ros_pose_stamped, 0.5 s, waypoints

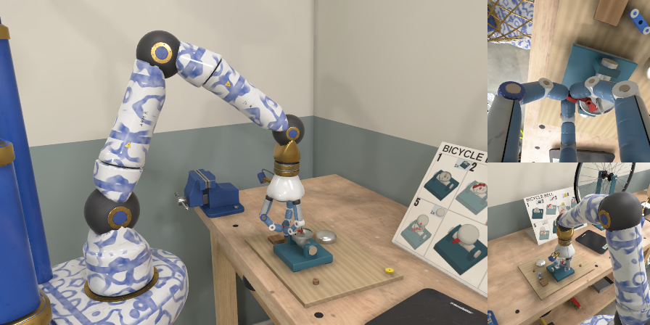R 402 -184 90, -4 4 -100, 78 -62 -6, 5, tips 0 -9 132, 10 4 133, -10 5 133. Base. Camera -309 -766 527, 68 68 -27, 70 -71 -4
pose: {position: {x: 0.4017, y: -0.1837, z: 0.0905}, orientation: {x: -0.901, y: -0.434, z: 0.011, w: 0.026}}
gripper: {position: 0.0046}
thumb: {thumb_x: 0.0000, thumb_y: -0.0094, thumb_z: 0.1321}
index: {index_x: 0.0100, index_y: 0.0045, index_z: 0.1331}
middle: {middle_x: -0.0095, middle_y: 0.0046, middle_z: 0.1330}
base: {forward: 0.0000, left: 0.0000, turn_left: 0.000}

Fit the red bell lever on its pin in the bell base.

pose: {position: {x: 0.4019, y: -0.1837, z: 0.0819}, orientation: {x: -0.901, y: -0.434, z: 0.011, w: 0.026}}
gripper: {position: 0.0000}
thumb: {thumb_x: 0.0000, thumb_y: -0.0095, thumb_z: 0.1316}
index: {index_x: 0.0059, index_y: 0.0029, index_z: 0.1310}
middle: {middle_x: -0.0047, middle_y: 0.0042, middle_z: 0.1301}
